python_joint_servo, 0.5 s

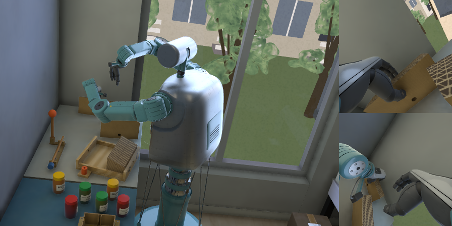R joints 117 13 -91 98 76 -110 113, 507 -62 1050, -5 -4 -100, 82 -57 -2, 53, tips 15 13 125, 21 81 125, 4 81 125. L joints 74 3 -59 53 75 -49 -31, 634 -79 869, 10 -21 -97, -42 88 -24, 41, tips 15 -18 124, 21 -74 125, 4 -74 125. Torso joints 249. Base. Camera -603 1607 1941, 36 -81 -46, -87 -47 14
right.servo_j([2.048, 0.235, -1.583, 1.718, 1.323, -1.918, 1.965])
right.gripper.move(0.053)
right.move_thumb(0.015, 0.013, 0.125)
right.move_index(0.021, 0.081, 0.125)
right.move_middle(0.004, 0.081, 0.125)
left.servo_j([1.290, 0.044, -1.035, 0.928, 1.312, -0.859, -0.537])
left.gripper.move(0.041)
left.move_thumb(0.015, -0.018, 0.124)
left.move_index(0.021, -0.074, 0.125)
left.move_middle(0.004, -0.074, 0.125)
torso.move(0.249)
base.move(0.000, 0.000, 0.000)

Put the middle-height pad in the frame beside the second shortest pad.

right.servo_j([2.082, 0.233, -1.600, 1.710, 1.353, -1.903, 1.961])
right.move_thumb(0.015, 0.013, 0.124)
right.move_middle(0.004, 0.080, 0.125)
left.servo_j([1.293, 0.045, -1.006, 0.951, 1.285, -0.889, -0.515])
left.gripper.move(0.026)
left.move_thumb(0.015, -0.028, 0.123)
left.move_index(0.021, -0.067, 0.124)
left.move_middle(0.004, -0.069, 0.124)
torso.move(0.250)
